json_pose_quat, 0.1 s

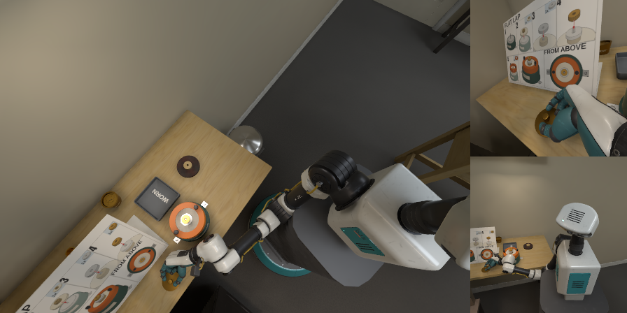R 607 -254 886, 72 39 -57, 47 -88 0, 15, tips 15 25 124, 15 68 125, 6 43 74, -10 40 66, -21 39 60. Base. Camera 351 -229 1792, -24 -26 -94, -77 63 2
{"arm": {"position": [0.607, -0.254, 0.886], "rotation": [0.113, -0.860, -0.217, -0.447], "gripper": 0.015, "thumb": [0.015, 0.025, 0.124], "index": [0.015, 0.068, 0.125], "middle": [0.006, 0.043, 0.074], "ring": [-0.010, 0.040, 0.066], "little": [-0.021, 0.039, 0.060]}, "base": [0.000, 0.000, 0.000]}

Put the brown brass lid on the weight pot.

{"arm": {"gripper": 0.011, "thumb": [0.015, 0.030, 0.124], "index": [0.015, 0.064, 0.125], "little": [-0.021, 0.039, 0.059]}}
